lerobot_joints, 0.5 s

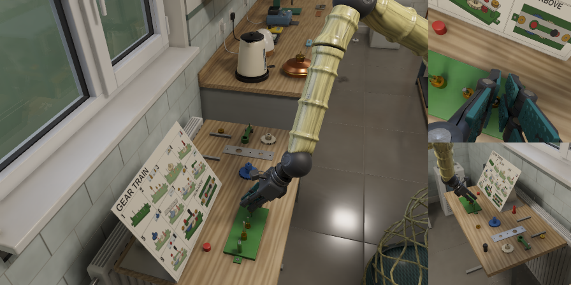R joints 124 -5 34 99 -100 -42 -61, 820 79 77, 57 -12 -81, -22 -98 -1, 10. Torso joints 617. Camera 874 882 924, 5 -80 -60, -100 -1 -6
{"j1.pos": 124.2, "j2.pos": -5.3, "j3.pos": 33.7, "j4.pos": 98.6, "j5.pos": -100.0, "j6.pos": -41.7, "j7.pos": -60.9, "grip.pos": 9, "t1.pos": 616.6}

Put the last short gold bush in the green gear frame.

{"j1.pos": 121.7, "j2.pos": -5.9, "j3.pos": 32.9, "j4.pos": 97.8, "j5.pos": -102.6, "j6.pos": -41.6, "j7.pos": -58.6, "grip.pos": 18, "t1.pos": 616.9}
